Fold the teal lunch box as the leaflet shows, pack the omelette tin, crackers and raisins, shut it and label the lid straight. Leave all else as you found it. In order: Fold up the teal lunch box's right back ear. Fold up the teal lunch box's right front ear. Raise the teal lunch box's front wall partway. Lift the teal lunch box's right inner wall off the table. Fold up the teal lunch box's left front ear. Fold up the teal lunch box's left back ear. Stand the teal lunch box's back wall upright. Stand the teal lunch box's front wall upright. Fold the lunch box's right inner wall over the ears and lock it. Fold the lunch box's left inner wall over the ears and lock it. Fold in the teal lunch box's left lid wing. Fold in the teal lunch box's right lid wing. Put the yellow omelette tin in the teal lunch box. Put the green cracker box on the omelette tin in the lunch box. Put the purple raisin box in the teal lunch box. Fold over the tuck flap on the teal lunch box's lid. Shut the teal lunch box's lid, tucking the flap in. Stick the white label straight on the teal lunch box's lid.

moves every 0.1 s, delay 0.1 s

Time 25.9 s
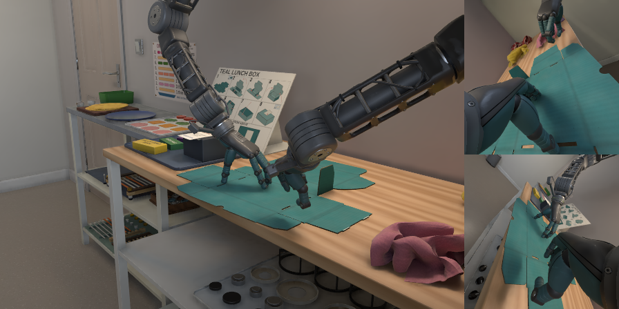C515 R531585466523594525467483593028t516517607i516577608m506543574r490540566e602489423 L506594522506600503410504544096t516513623i521394624m504396626r487393622e450488594

R500524493498500499500 Lm501504503
R501519496
R502513499 Lt505488503m501503502
R501509499499500500500
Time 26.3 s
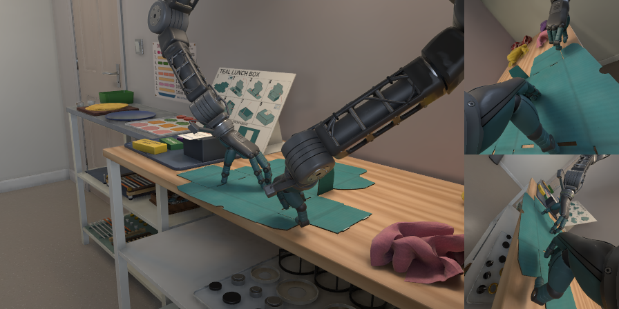C515 R531594464524594523467486593028t516517607i516577608m506543574r490540566e597493425 L506594522506600503410504544096t516512623i521394624m504396626r487393622e450488594

R501506499
Lm501502502
hold
Lt505488503
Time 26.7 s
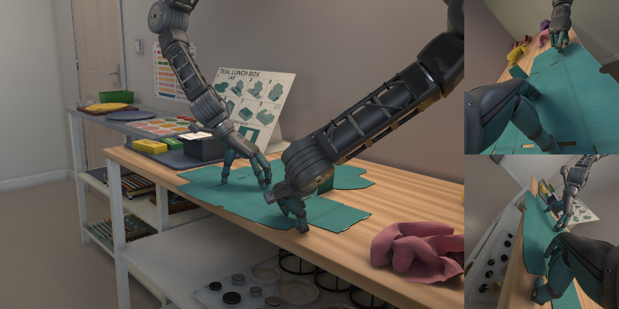C515 R531597464524595522467486594028t516517607i516577608m506543574r490540566e596494426 L506594522505600503410503544096t516512623i521394624m504395625r487393622e450488594

Lm501501503
R501500499 Lt504488503
hold
R502500498 Lt504489502
Lt504490502m501501502
Lt504491502m501500502
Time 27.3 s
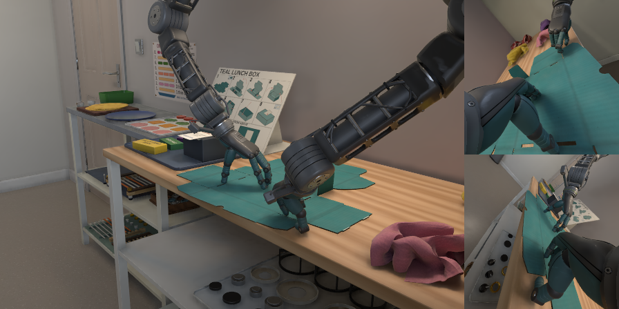C515 R531597464524595522467487594028t516517607i516577608m506543574r490540566e596494426 L505594522505600503410503543096t515512623i521394624m504395625r487393622e450488594

Rt501499500 Lt504492502
Lt504493501
Lt504495501
Lt504496500
Lt504497500m501500503
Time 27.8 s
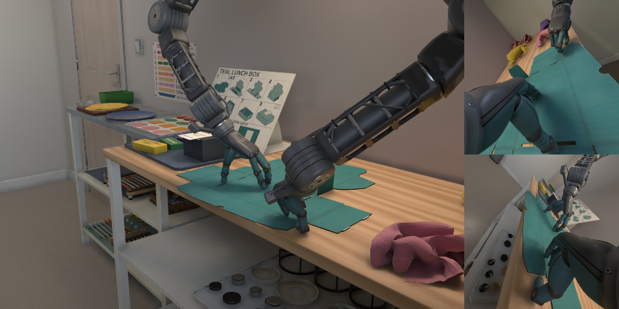C515 R531597463524595522467487594028t516517607i516577608m506543574r490540566e596494426 L505594522504600503410502543096t515511623i521394624m504394625r487393622e450488594

hold
R501500499 Lt506497501
R497500503 Lt504496500m501499502
R494500507501500500500 Lt504496501
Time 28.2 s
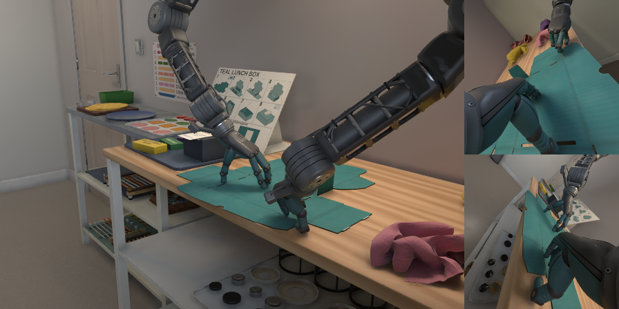C515 R531597463524595522467487594028t516517607i516577608m506543574r490540566e596494426 L505594522505600503410503543096t515512622i521394624m504394625r487393622e450488594

R495494506506500502500
R499487501513500504500e503502504
R499481501517500506500t501502499 Lt504495501m501498502
R497478502519500506500 Lm502497502
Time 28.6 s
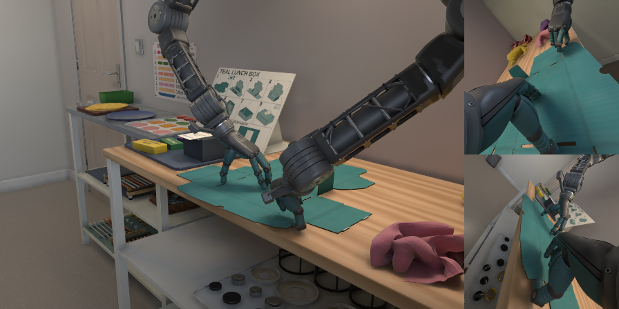C515 R529594465522593530468478592030t516515607i516577608m506543574r490540566e596494427 L506594522505600503410503543096t515513621i521394624m504395625r487393622e450488594

R494475504519500506500t501503498
R491474508519500507500t501503498 Lm502497502
R488474513519501507500t502503499 Lm502497502
R484477517519501506500
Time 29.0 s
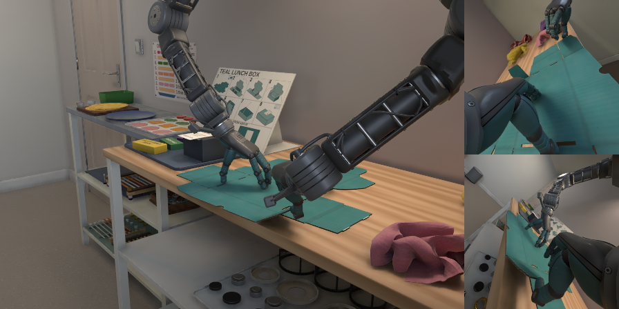C515 R527584466513584552470453583028t514517607i516577608m506543574r490540566e596495428 L505594522505600503410503543096t515513621i521394624m504395625r487393622e450488594

R480483522515501505500 Lm502496502
R479491524509500503500t503499500
R479501525499500500500
R481511523491500496500t502497501
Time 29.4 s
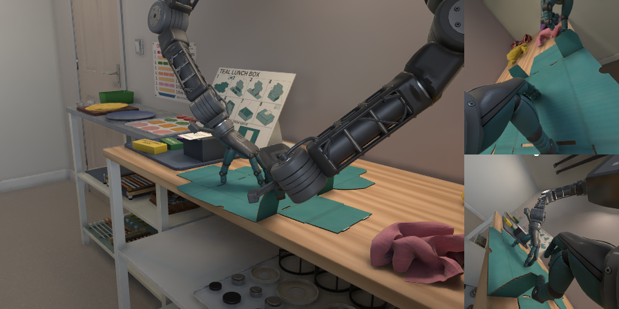C515 R519576475508573568475436572025t516520605i516577608m506543574r490540566e591498431 L505594522504600503410502543096t515512622i521394624m504394625r487393622e450488594

R486518518488500496500t501498500
R492524513489500496500t500498500 Lm501497502
R494525511490500497500t500498500
R490522512490500497500
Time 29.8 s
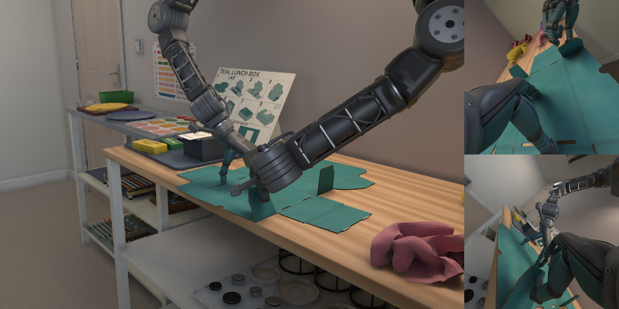C515 R512583483512581557472448580027t518518606i516577608m506543574r490540566e586500434 L505594523504600503410502543096t515512622i521394624m504393625r487393622e450488594

R492519510489500497500t499498500
R495515506490500497500t499499500
R499509502494500498500
R501502499
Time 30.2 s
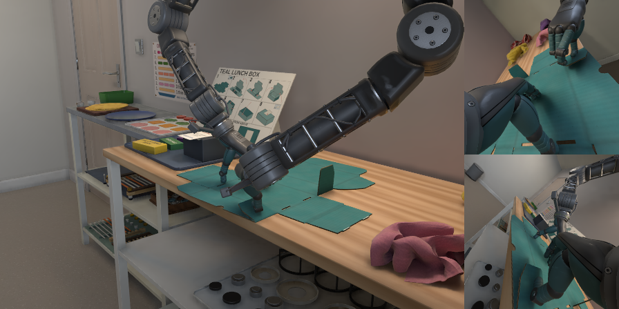C515 R509592487516588545470461587029t517516607i516577608m506543574r490540566e580502436 L505594523504600503410502543096t515511622i521394624m504393625r487393622e450488594

R504491497
R507482494
R513478487
R518480480
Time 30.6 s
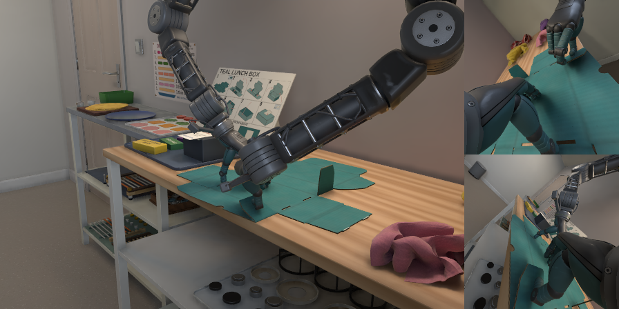C515 R509589486517589543470463588029t516516607i516577608m506543574r490540566e583501434 L505594523504600503410502543096t515511622i521394624m504393625r487393622e450488594

R519485474t500501500
R517491472e517491489
R513495472
R510498475499499499500t501506500i501494500 Lm501498502
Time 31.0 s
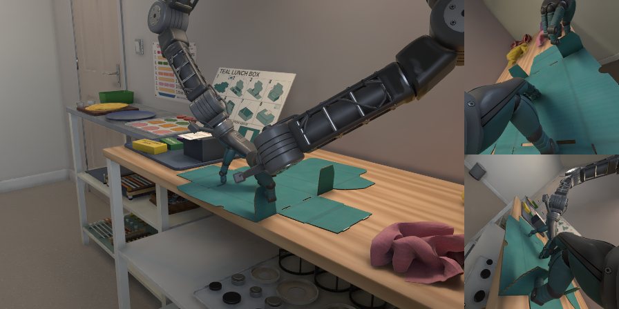C515 R516582477516589543470463588028t516517607i516577608m506543574r490540566e591496428 L505594523504600503410502543096t515511622i521394624m504393625r487393622e450488594

R504500483496495496500t501512499i501488500
R500502493493491492500t501509500i501493500
R498503499491489490500t500504498i500497498m500500499r500500499
R498503499490489490500t500497500i501497500m501500500r500499500
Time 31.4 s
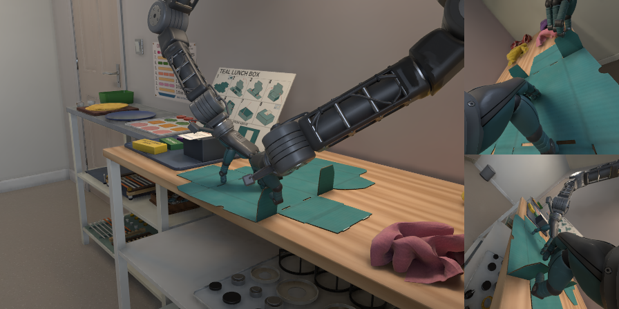C515 R518582470519590540462469587014t517526606i517568608m506543574r490540566e594494426 L505594523504600503410502543096t515511622i521394624m504393625r487393622e450488594

R498503498490489490500t500501500i500498500r500499500
R499503498490489490500t500504498i501489497m500500498r500500498
R499503498490489490500t500502500i500498500m500500501r500501500
R499503498491489490500t500503499i500497499m499500500r500501500
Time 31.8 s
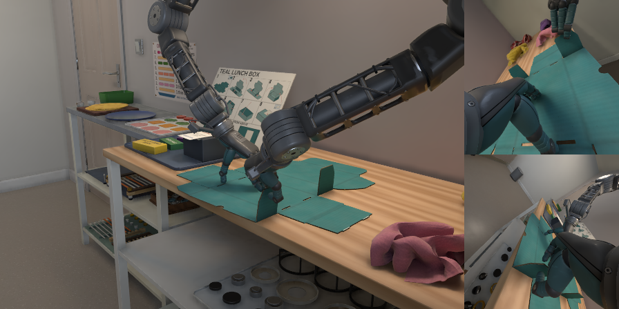C515 R517584470526591531445488583011t517527606i518564607m507543573r490540566e595493424 L505594523504600503410502543096t515511622i521394624m504393625r487393622e450488594

R499502498494493494500t501510497i501493497m500500498r500501498
Rt500501500i500499500m500501500r500500501
Rt500498501i499504502m500500501
hold
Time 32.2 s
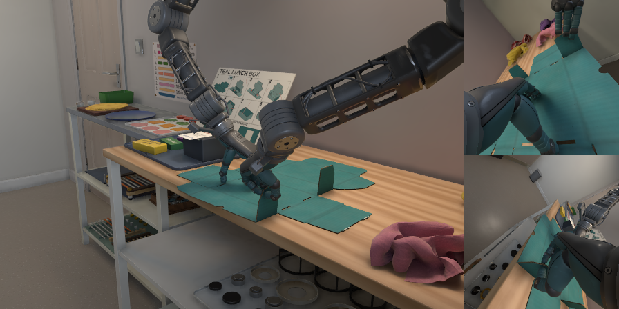C515 R516584469532591526436500577001t517534604i519558604m506543572r490541564e595493424 L505594523504600503410502543096t515511622i521394624m504393625r487393622e450488594

Rt500498502m500500501 Lm501498501
hold
R502500499
R503500499
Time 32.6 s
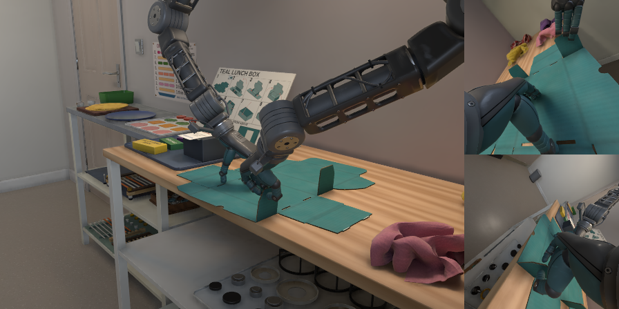C515 R516584469531591526436500577009t517530607i518564607m506543574r490540566e595493424 L505594523504600504410502543096t515511622i521394624m504393625r487393622e450488594

hold
hold
Lm501498502
hold
Lm501499503
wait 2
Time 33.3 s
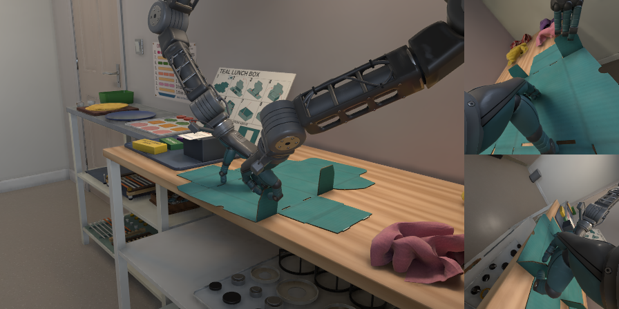C515 R517584469531591526436500577009t517530607i518564607m506544574r490540566e595493424 L505594523504600504410502543096t515511622i521394624m504393625r487393622e450488594

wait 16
Lm501499502
hold
hold
hold
hold
hold
hold
hold
Rt500504499i500496500
Rt500505499
Ri500495500
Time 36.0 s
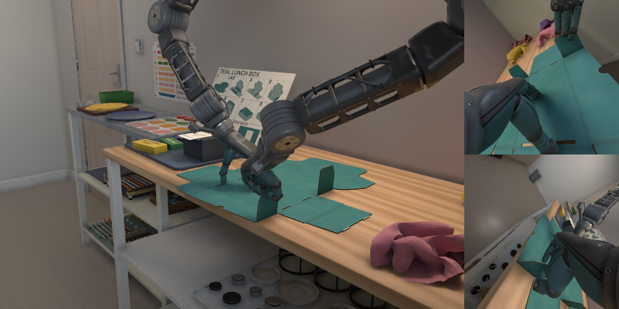C515 R517584469531591526436500577008t517530607i518564608m506544574r490540566e595493424 L505594522504600503410502543096t515511622i521394624m504393625r487393622e450488594

Ri500495500
Rt500501500i500495500
Rt500501500i500495500 Lm501499501
Rt500502500i500495500
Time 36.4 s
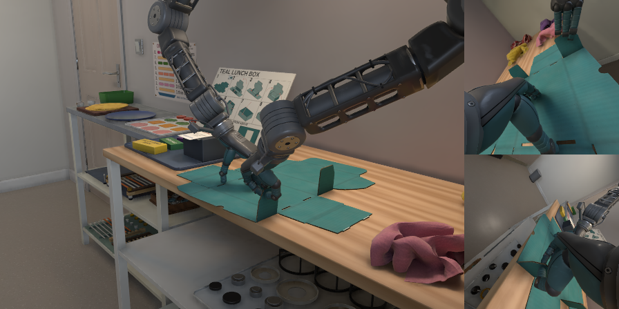C515 R517584469531591526436500577001t517535606i518558608m506544574r490540566e595493424 L505594522504600503410502543096t515511622i521394624m504393625r487393622e450488594

Rt500503501i500495500
Ri500496500
Rt500503500
Rt501502498i501496498r500500499 Lm501500503
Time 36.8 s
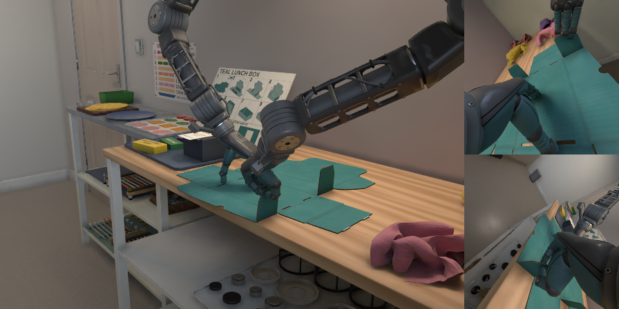C515 R517584469531591526436500577000t517537607i519553609m506543574r490540566e595493424 L505594522504600504410502543096t515512622i521394624m504393624r487393622e450488594

Rt502507495i502492495m500500497r500500497
Rt502510493i503489492
R504498501499500500500m500500497r500500497
R508495504498500502500t501511494i501488492m500500497r500500497
R513491509497500503500m500500497
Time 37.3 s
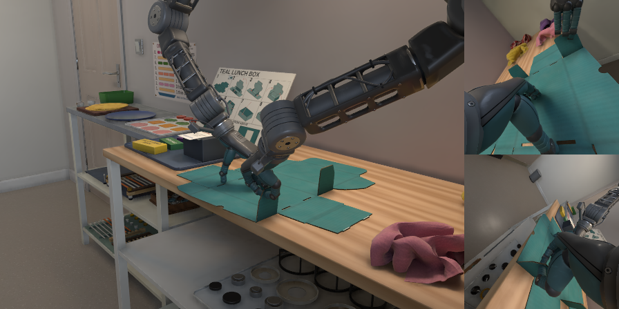C515 R517584470531591526436500577000t517537606i519552608m507544571r490540563e595492424 L505594522504600504410502543096t515512622i521394624m504393625r487393622e450488594

R517491512497500503500m500500497r500500497
R519492515498501502500m500500497r500500497
R520495516498501502500e517496504 Lt503497501
R520498517497500503500m500500497r500501497
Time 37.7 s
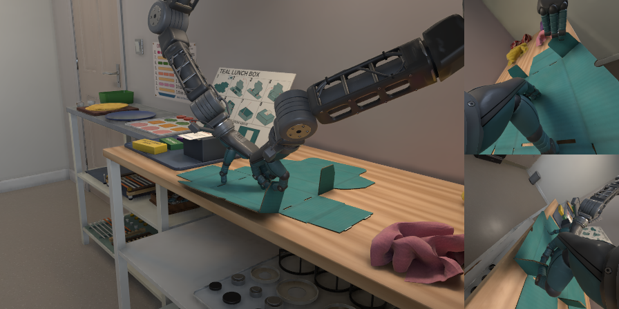C515 R522581474527594523436500577000t518537606i520551608m507544567r490541560e601490423 L505594522504600504410502543096t516511622i521394624m503393625r487393622e450488594

R521501517497500503500
R521505517498500502500
R521509517498501502500m500501498r500501499
R521513516498501502500 Lm503500503
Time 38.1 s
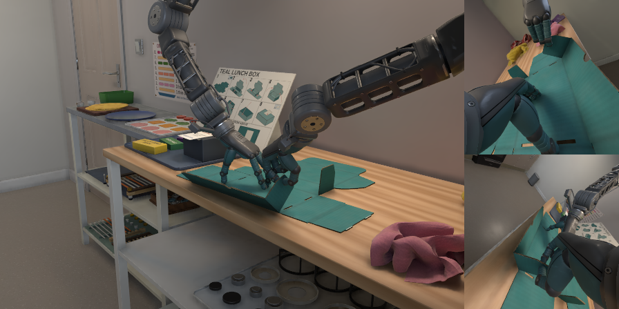C515 R528581480522596519436500577000t518537606i520551608m507544564r490541557e607489425 L505594522504600504410502543096t516511622i521394624m503393625r487393622e450488594

R519515514497500502500
R517517514498500501500
R514516513 Lm503500502
R509511508
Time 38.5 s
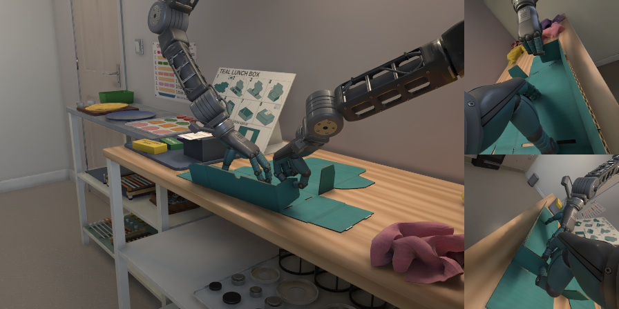C515 R534586486519597516436500577000t517537606i520551607m507545563r490542556e610489428 L505594522505600503410503543096t516511622i521394624m503394626r487393622e450488594

hold
R502498499501500498500 Lm503500502
R499492497502500497500
R495488493503500496500 Lm504500502
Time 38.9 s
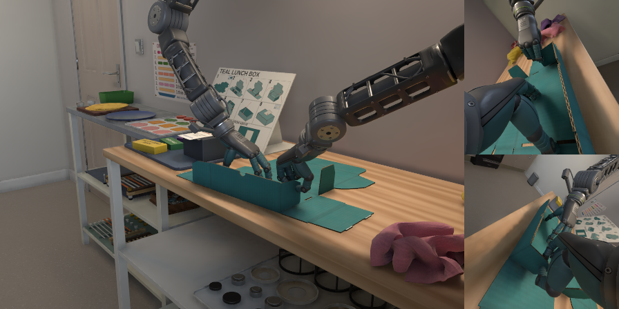C515 R535588488520597516436500577000t517537606i520551607m507545563r490542556e610490429 L505594522504600503410502543096t516511622i521394624m503393626r487393622e450488594

R492487491503500496500e496499495
R490488489503501496500 Lm504500501
R490490489502501496500t501512493i501490493r500501500
R491492490502500496500
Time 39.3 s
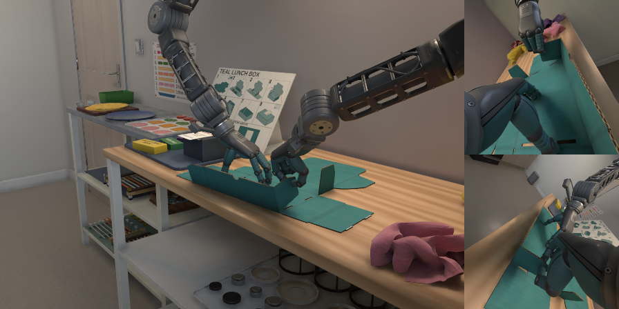C515 R532583485524595520436500577000t519537606i520551608m507545563r490542556e609489427 L506594523504600504410502543096t517511622i521394624m504393625r487393622e450488594

R493494492502500497500t500510495i501492495
R496496495502500498500t500504498i500497498
Rt500499500i500501500r500499500
Rt500497500i501503500
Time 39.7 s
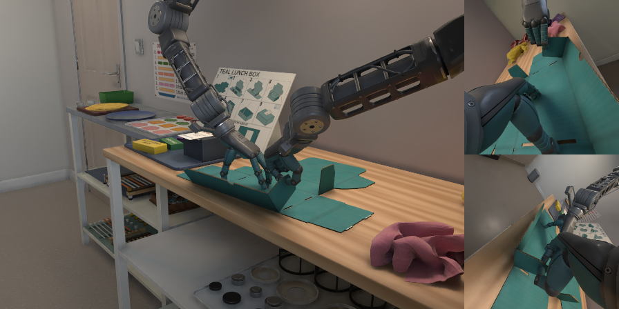C515 R529581482528593523436500577000t519537607i519551608m507545563r490543556e606489425 L506594523504600504409502542096t517511622i521394624m504393625r487393622e450488594

Rt500495499i500505499 Lm503501503
Rt499492500i499511500m500499505r500499504
Rt499496500i498508500m500500506r500499505
Rt499500500m500500506r500499505
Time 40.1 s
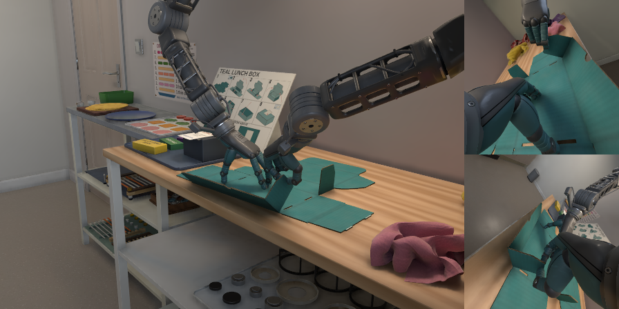C515 R529580482528593524437500577004t519532606i520557608m507544564r490542557e606489425 L506594523504600504410502543096t517511622i521394624m504393625r487393622e450488594

R501499498t499498500i499506500m500500506r500499505
R501491498t498487501i498515499m500499505r500499505
R501482499t498487500
R501479499t498490500m500500502
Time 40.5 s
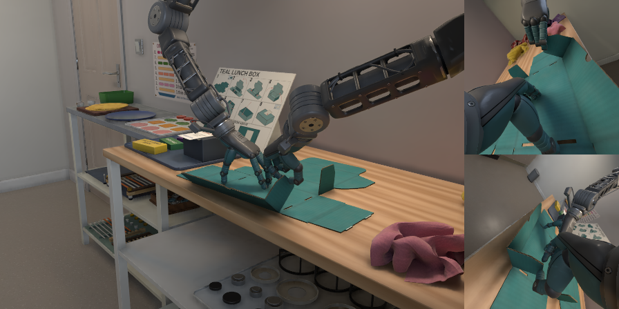C515 R529579482528593524437500577014t517526607i518568608m507544572r490540564e606489424 L506594523504600504410502543096t517511622i521394624m504393625r487393622e450488594

R501482499i499503500 Lt501497501m502501503
R501489498t500499500
hold
hold
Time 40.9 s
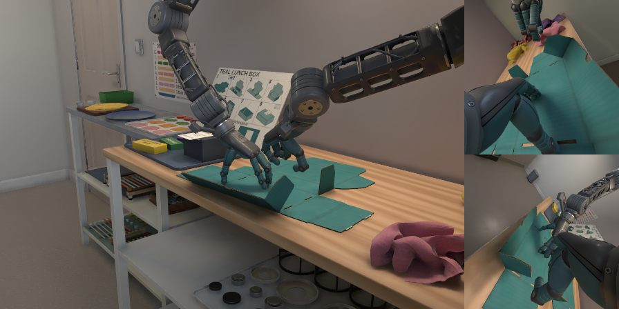C515 R529572482528593523436500577028t516517607i516577607m507544574r490540566e608486422 L506594522504600503410503543096t516512622i521394624m504394625r487393622e450488594

hold
Lm503500502
hold
R500500500 Lm503499502
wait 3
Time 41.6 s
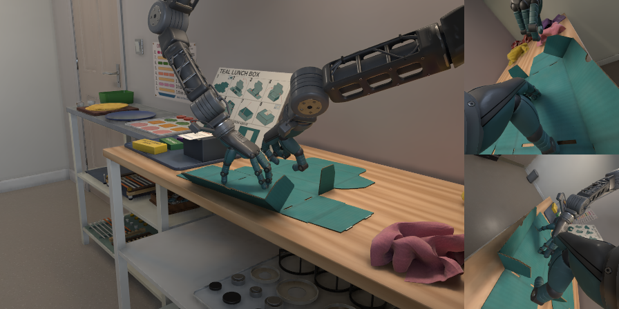C515 R529572482528593524437500577028t516517607i516577607m507544574r490540566e607486422 L506594522504600503410502542096t516512622i521394624m504394625r487393622e450488594

hold
hold
Lm503499501
hold
Lt501497500
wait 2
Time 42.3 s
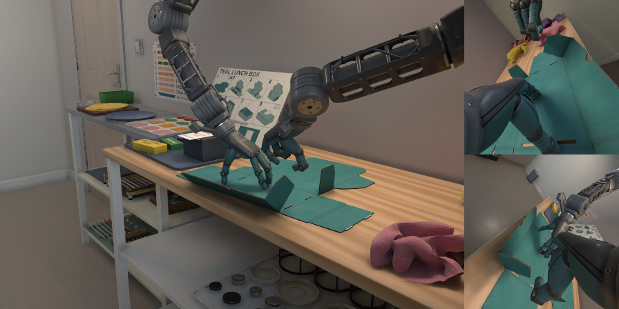C515 R529572482528593524437500577028t516517607i516577607m507544574r490540566e607486422 L506594522504600504409502542096t516511622i521394624m504394625r487393622e450488594

hold
hold
Lt501497501m503500503
hold
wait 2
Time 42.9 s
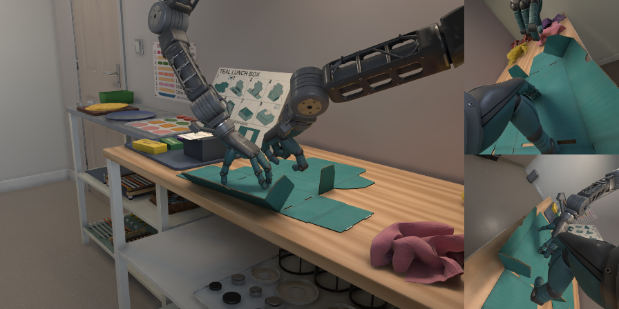C515 R529572482528593524437500577028t516517607i516577607m507544574r490540566e607486422 L506594522504600504409502542096t516512622i521394624m504394625r487393622e450488594

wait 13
Lt500497500
hold
R505500497500501500500
R517499494500503502500 Lt500497501
R530499490501505503500
R543501486502506503500e525476491
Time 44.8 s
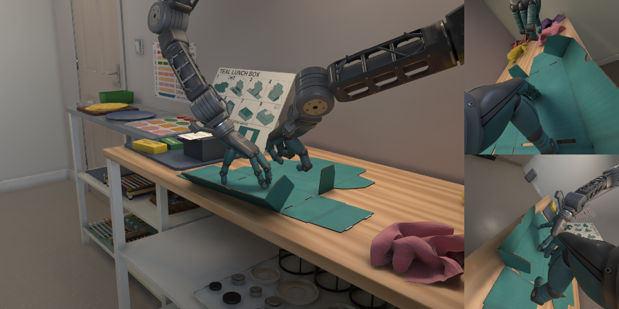C515 R533572481527593523439499579028t516517607i516577607m507544574r490540566e609485421 L506594522504600503409502542096t516511622i521394624m504393625r487393622e450488594

R546506483502506503500e525475492
R547514482502507502500e520478494
R543522481502507502500e513486498
R538530482502506503500
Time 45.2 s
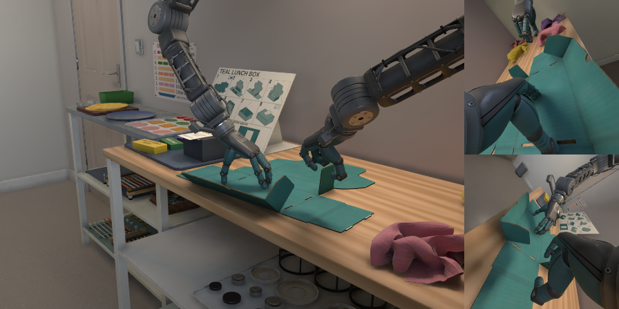C515 R551575475526594523447494584028t516517607i516577607m507544574r490540566e619475418 L506594522504600503409502542096t516511622i521394624m504394625r487393622e450488594

R533534483502506503500
R527535486502507503500
R521532489502507503500
R512526494502506503500
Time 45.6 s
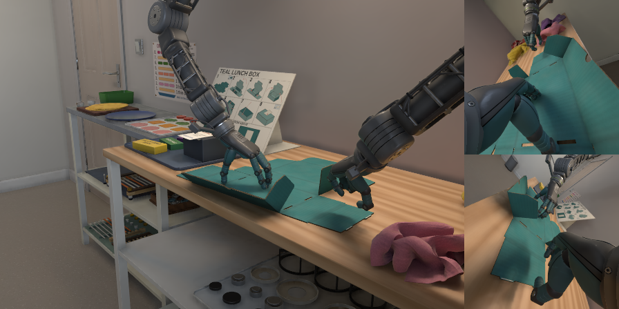C515 R564589469524594524455489589028t516517607i516577607m507544574r490540566e620475420 L506594522504600503409502542096t516511622i521394624m504394625r487393622e450488594

R505519497501505502500 Lm503500501
R501513499500503501500
R501508499
hold
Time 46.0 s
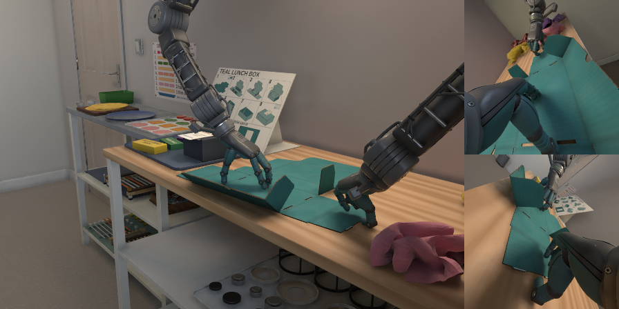C515 R566597468523594524460486591028t516517607i516577607m507544574r490540566e618480423 L506594522504600504409502542096t516511622i521394624m504393625r487393622e450488593

hold
Lm503500503
hold
hold
hold
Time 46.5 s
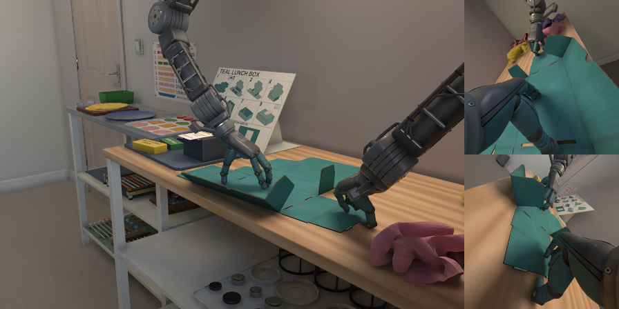C515 R566597468523595523460487591028t515517607i516577607m507544574r490540566e617481423 L506594522504600504409502542096t516511622i521394624m504393625r487393622e450488594

Rt500499500
hold
R497501503t501499500
R493500507501500500500
R494494506505500502500
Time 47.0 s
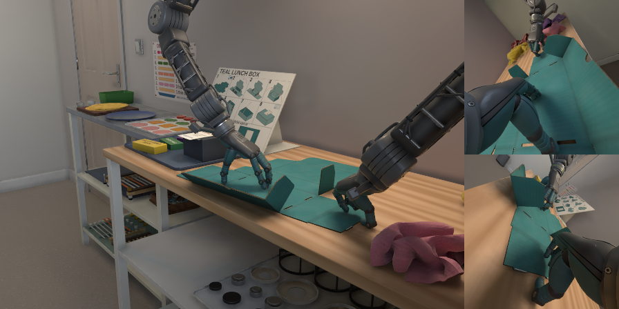C515 R565597469523595523460487591028t515517607i516577607m507544574r490540566e617481423 L506594522504600504409502542096t516512622i521394624m504394625r487393622e450488594

R498486502511500504500t502500500
R498479501515500506500t502501499
R497474502517500508500
R494468504518500508500t502502499
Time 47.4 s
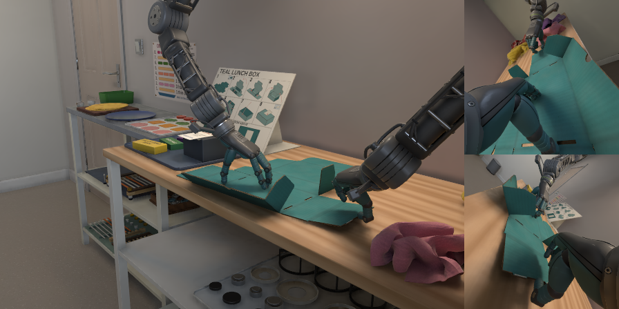C515 R564591470517591537462471588030t515515607i516577607m507544574r490540566e618481423 L506594522504600504409502542096t516512622i521394624m504394625r487393622e450488594

R491464507519500508500
R487463512516501507500t502502499
R484463515512500505500
R479464520507500503500t502502499
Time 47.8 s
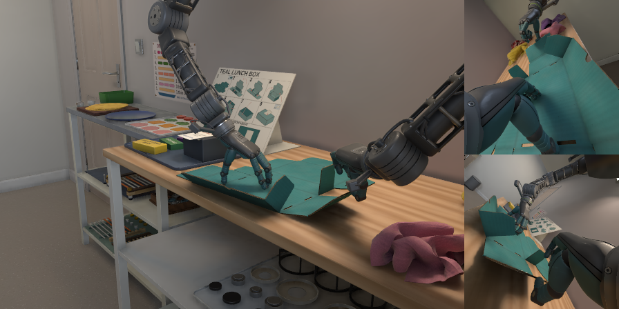C515 R559577474508582557466448579028t516517607i516577607m507544574r490540566e620478422 L506594522504600504409502542096t516512622i521394624m504394625r487393622e450488594

R476468524
R473473528
R472478530
R470484531t500499500 Lm503499502
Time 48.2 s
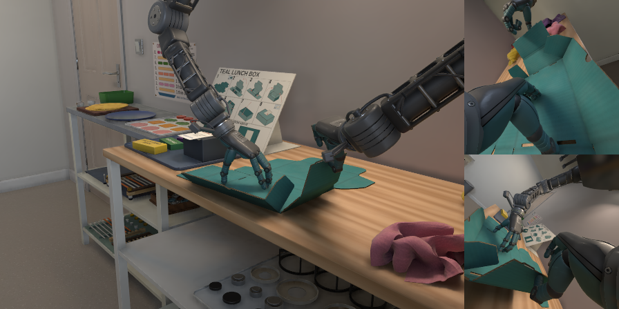C515 R549564485506580560467445577027t517518606i516577607m507544574r490540566e620477421 L506594522504600504409502542096t516512622i521394624m504394625r487393622e450488594

R469489531t499499500e487519510
R470496531
R474501527t499499500
R492503509
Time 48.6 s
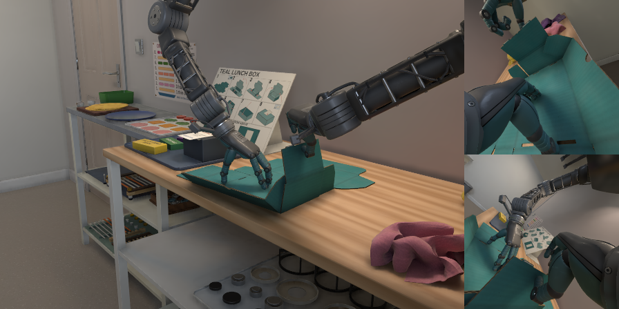C515 R536560498506579561467444576027t517518606i516577607m507544574r490540566e614484424 L506594522504600504409502542096t516511622i521394624m504394625r487393622e450488593

R514503487
R531505471t500499500 Lt500497500
R536507465
R536512464
